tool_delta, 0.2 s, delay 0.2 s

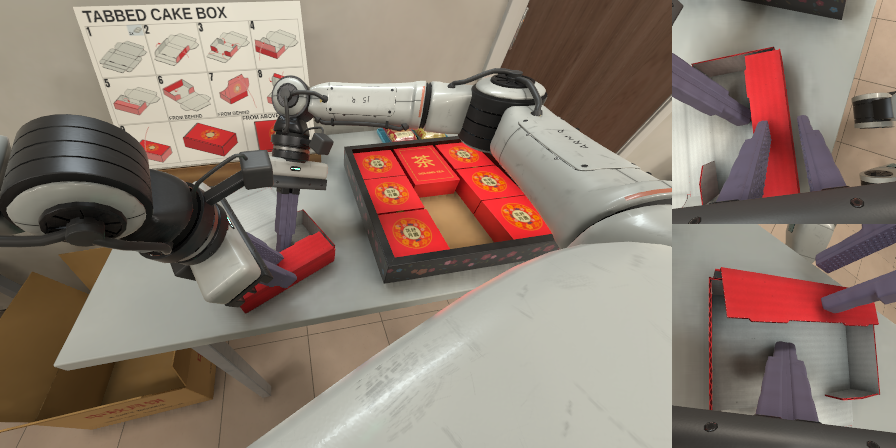R -99 382 280, -13 82 -56, -84 -39 -38, 0. L -86 333 206, 26 91 32, 58 12 -81, 31. Base. Head -32 48. Camera 401, 0 74 67, 100 0 0

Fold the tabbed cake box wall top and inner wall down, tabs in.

R498497507501500501500 L495493512499503499501 B500500500 E501500
